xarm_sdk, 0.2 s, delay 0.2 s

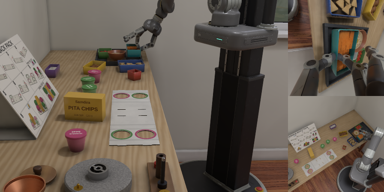R 145 -544 91, 44 -26 -86, 75 -43 51, 0, tips 0 -12 175, 30 97 176, 0 10 178, -30 102 174. Base. Camera 1252 1099 521, -53 -77 -35, -83 56 2
arm.set_servo_cartesian([145.3, -543.7, 91.2, 149.3, 0.1, 60.1])
arm.set_gripper_position(0)
arm.move_thumb(0.0, -11.7, 175.2)
arm.move_index(30.3, 97.0, 175.9)
arm.move_middle(0.0, 9.6, 177.9)
arm.move_ring(-30.3, 101.8, 174.1)
base.move(0.0, 0.0, 0.0)

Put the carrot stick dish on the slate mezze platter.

arm.set_servo_cartesian([147.3, -543.5, 69.9, 149.0, 0.1, 60.0])
arm.move_thumb(0.0, 12.5, 162.7)
arm.move_index(30.3, 97.3, 175.7)
arm.move_middle(0.0, -26.4, 155.8)
arm.move_ring(-30.3, 108.4, 169.2)
